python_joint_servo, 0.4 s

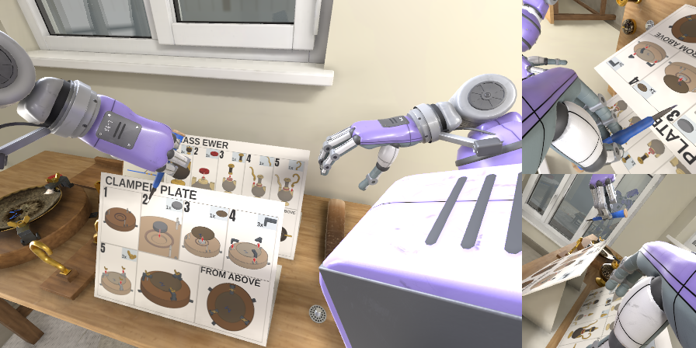R joints -12 48 76 115 113 -90 -41, 279 -434 308, 30 22 -93, 73 57 38, 68, tips 15 5 125, 21 88 125, 4 88 125, -12 89 121. L joints 100 2 -55 82 89 -78 -99, 491 -191 358, 54 -54 -64, 83 49 28, 9, tips 15 -34 124, 24 -57 126, 6 -59 125, -10 -43 56. Torso joints 463. Base. Head -45 35. Camera 134 -62 568, 58 -58 -57, -71 -71 0
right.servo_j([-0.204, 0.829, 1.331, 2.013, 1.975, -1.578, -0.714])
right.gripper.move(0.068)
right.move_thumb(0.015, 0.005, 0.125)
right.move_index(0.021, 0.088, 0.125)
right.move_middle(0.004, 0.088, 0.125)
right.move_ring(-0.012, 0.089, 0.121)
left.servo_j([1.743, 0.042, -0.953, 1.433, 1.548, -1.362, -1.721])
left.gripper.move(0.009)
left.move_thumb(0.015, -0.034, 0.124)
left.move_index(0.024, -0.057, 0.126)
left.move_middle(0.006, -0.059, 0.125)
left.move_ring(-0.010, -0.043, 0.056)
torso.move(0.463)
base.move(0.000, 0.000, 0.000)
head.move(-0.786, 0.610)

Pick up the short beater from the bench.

right.servo_j([-0.270, 0.832, 1.237, 1.762, 1.880, -1.637, -0.901])
left.servo_j([1.741, 0.042, -0.954, 1.431, 1.548, -1.361, -1.723])
left.gripper.move(0.000)
left.move_thumb(0.017, -0.052, 0.117)
left.move_index(0.021, -0.046, 0.121)
left.move_middle(0.006, -0.049, 0.121)
head.move(-0.784, 0.610)
